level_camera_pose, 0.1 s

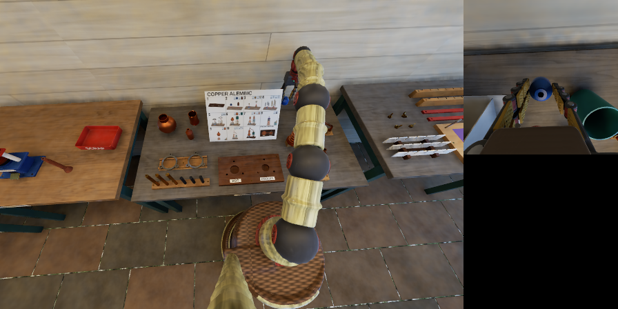R 352 768 820, 0 100 1, 100 0 7, 48. Base. Camera 872, 0 89 46, 100 0 0
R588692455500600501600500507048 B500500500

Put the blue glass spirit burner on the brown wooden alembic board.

R588678454500600501600500507045
